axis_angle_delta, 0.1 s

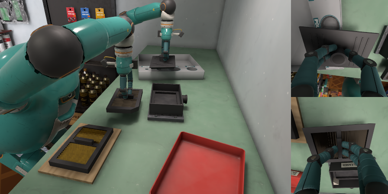R 411 -35 74, 1 0 -100, -8 100 0, 6, tips 0 -11 145, 12 12 146, -12 12 146. L 527 310 120, 1 0 -100, 9 -100 0, 23, tips 0 20 145, 12 -14 145, -12 -26 147. Base. Camera 587 -649 402, -14 87 -47, 99 17 1

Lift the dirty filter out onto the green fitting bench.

right position: 0.0 0.0 -3.2; rotation: 0.00 1.00 -0.06 0.3; gripper: 0.0; thumb: 0.0 2.2 -1.3; index: 0.0 -1.9 -0.9; middle: 0.0 -1.9 -0.9
left position: 0.0 0.0 0.0; rotation: 0.69 0.73 -0.06 0.1; gripper: 0.8; thumb: 0.0 -1.6 -0.6; index: 0.0 0.0 0.0; middle: 0.0 2.5 -1.0
base: 0.0 0.0 0.0
